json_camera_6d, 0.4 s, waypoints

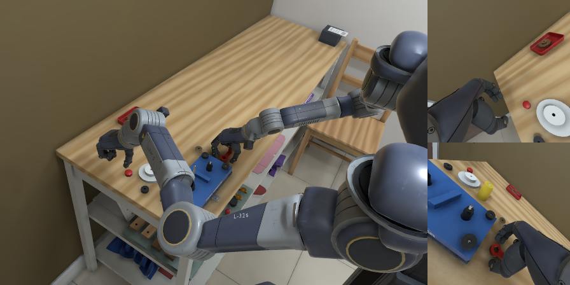R 38 50 1166, -15 73 66, -89 -40 24, 43, tips 15 18 124, 24 76 125, 6 76 125, -10 40 66, -21 39 60. L -275 50 960, -15 73 66, 85 44 -30, 39, tips 15 -20 124, 24 -73 125, 6 -74 125, -10 -40 66, -22 -39 59. Base. Camera 820, 15 -73 -66
{"right": {"position": [0.038, 0.050, 1.166], "rotation": [-0.438, 0.553, -0.709, -0.886, -0.399, 0.236], "gripper": 0.043, "thumb": [0.015, 0.018, 0.124], "index": [0.024, 0.076, 0.125], "middle": [0.006, 0.076, 0.125], "ring": [-0.010, 0.040, 0.066], "little": [-0.021, 0.039, 0.060]}, "left": {"position": [-0.275, 0.050, 0.960], "rotation": [0.513, -0.517, 0.685, 0.846, 0.442, -0.300], "gripper": 0.039, "thumb": [0.015, -0.020, 0.124], "index": [0.024, -0.073, 0.125], "middle": [0.006, -0.074, 0.125], "ring": [-0.010, -0.040, 0.066], "little": [-0.022, -0.039, 0.059]}, "base": [0.000, 0.000, 0.000]}

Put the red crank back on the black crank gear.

{"right": {"position": [0.038, 0.050, 1.166], "rotation": [-0.438, 0.553, -0.709, -0.886, -0.399, 0.237], "gripper": 0.030, "thumb": [0.015, 0.024, 0.124], "index": [0.024, 0.069, 0.125], "middle": [0.006, 0.067, 0.125], "ring": [-0.009, 0.040, 0.066], "little": [-0.021, 0.039, 0.060]}, "left": {"position": [-0.275, 0.049, 0.960], "rotation": [0.513, -0.517, 0.686, 0.845, 0.443, -0.299], "gripper": 0.038, "thumb": [0.015, -0.020, 0.124], "index": [0.024, -0.073, 0.125], "middle": [0.006, -0.074, 0.126], "ring": [-0.010, -0.040, 0.065], "little": [-0.021, -0.039, 0.059]}, "base": [0.000, 0.000, 0.000]}
